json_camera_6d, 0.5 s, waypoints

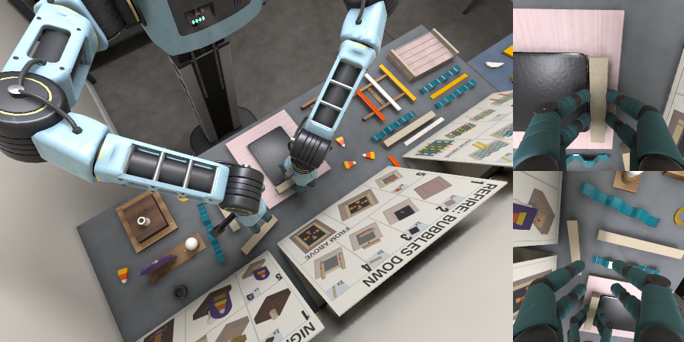R -22 101 619, 1 31 95, -72 -65 22, 35, tips 19 -25 131, 19 26 131, -19 25 131, -19 -25 131. L 114 22 728, 1 31 95, 55 79 -27, 17, tips 19 16 130, 19 -17 131, -19 -17 131, -19 16 131. Base. Camera 739, -1 -31 -95
{"right": {"position": [-0.022, 0.101, 0.619], "rotation": [-0.691, 0.690, -0.217, -0.723, -0.654, 0.221], "gripper": 0.035, "thumb": [0.019, -0.025, 0.131], "index": [0.019, 0.026, 0.131], "middle": [-0.019, 0.025, 0.131], "ring": [-0.019, -0.025, 0.131]}, "left": {"position": [0.114, 0.022, 0.728], "rotation": [0.834, -0.528, 0.163, 0.552, 0.789, -0.268], "gripper": 0.017, "thumb": [0.019, 0.016, 0.130], "index": [0.019, -0.017, 0.131], "middle": [-0.019, -0.017, 0.131], "ring": [-0.019, 0.016, 0.131]}, "base": [0.000, 0.000, 0.000]}

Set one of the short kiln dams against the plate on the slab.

{"right": {"position": [-0.022, 0.101, 0.619], "rotation": [-0.698, 0.682, -0.220, -0.716, -0.660, 0.227], "gripper": 0.035, "thumb": [0.019, -0.026, 0.132], "index": [0.019, 0.026, 0.131], "middle": [-0.019, 0.025, 0.131], "ring": [-0.019, -0.025, 0.131]}, "left": {"position": [0.114, 0.023, 0.727], "rotation": [0.840, -0.517, 0.167, 0.543, 0.795, -0.269], "gripper": 0.035, "thumb": [0.018, 0.025, 0.131], "index": [0.019, -0.026, 0.131], "middle": [-0.019, -0.025, 0.131], "ring": [-0.019, 0.026, 0.131]}, "base": [0.000, 0.000, 0.000]}
